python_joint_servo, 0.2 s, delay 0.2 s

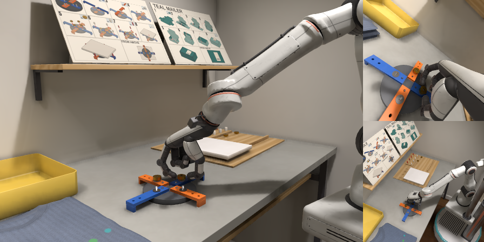R joints -56 9 117 -57 40 68, 436 422 26, 0 -1 -100, 97 22 0, 10, tips 11 43 154, 38 87 157, 9 62 104, -14 59 94, -30 57 84. Torso joints 368. Base. Camera -263 913 358, 81 -56 -18, -57 -82 0
arm.servo_j([-0.976, 0.163, 2.045, -0.997, 0.696, 1.183])
arm.gripper.move(0.010)
arm.move_thumb(0.011, 0.043, 0.154)
arm.move_index(0.038, 0.087, 0.157)
arm.move_middle(0.009, 0.062, 0.104)
arm.move_ring(-0.014, 0.059, 0.094)
arm.move_little(-0.030, 0.057, 0.084)
torso.move(0.368)
base.move(0.000, 0.000, 0.000)

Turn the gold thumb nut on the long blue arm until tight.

arm.gripper.move(0.000)
arm.move_thumb(0.014, 0.053, 0.153)
arm.move_index(0.036, 0.077, 0.155)
arm.move_middle(0.009, 0.062, 0.103)
arm.move_ring(-0.014, 0.059, 0.093)
